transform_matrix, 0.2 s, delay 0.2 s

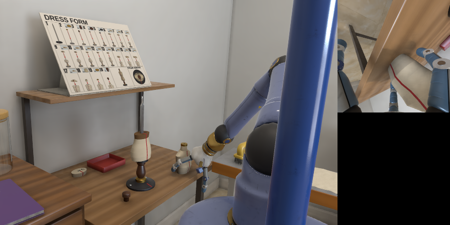R 573 -223 8, 61 16 -78, 75 21 63, 138, tips 0 -104 133, 55 32 147, -56 32 147. Base. Camera -236 502 492, 78 -59 -21, -60 -80 4
matrix: -0.268 0.745 0.610 0.573 0.963 0.213 0.163 -0.223 -0.009 0.632 -0.775 0.008; gripper: 0.138; thumb: 0.000 -0.104 0.133; index: 0.055 0.032 0.147; middle: -0.056 0.032 0.147
base: 0.000 0.000 0.000

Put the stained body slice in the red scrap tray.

matrix: -0.267 0.765 0.586 0.516 0.964 0.215 0.158 -0.228 -0.005 0.607 -0.795 0.036; index: 0.055 0.031 0.147; middle: -0.056 0.031 0.147
